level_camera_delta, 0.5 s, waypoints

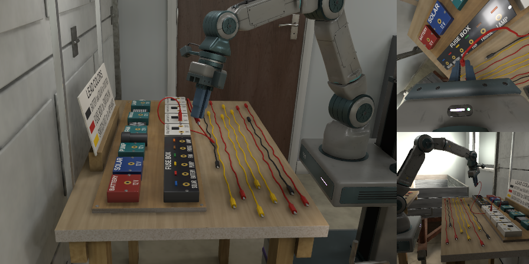R 9 319 955, -22 95 -23, 52 31 79, 11. Base. Camera 1266, 1 36 93, 100 -3 0

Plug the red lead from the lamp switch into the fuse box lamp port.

R470509597537460547489 B500500500
